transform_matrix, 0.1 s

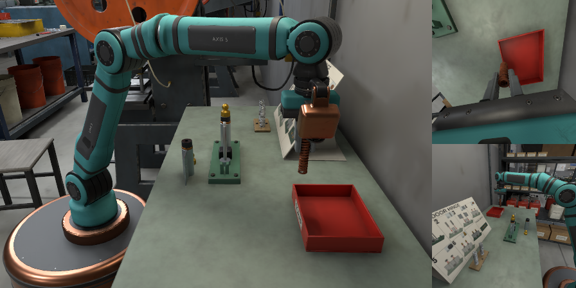R 773 -433 174, 0 0 -100, 100 -2 0, 20. Camera 609 -1116 498, -4 91 -42, 100 4 -2
matrix: 0.019 1.000 -0.001 0.773 1.000 -0.019 0.000 -0.433 0.000 -0.001 -1.000 0.174; gripper: 0.020

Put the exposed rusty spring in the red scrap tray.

matrix: 0.019 1.000 0.001 0.818 1.000 -0.019 -0.002 -0.485 -0.002 0.001 -1.000 0.149; gripper: 0.000
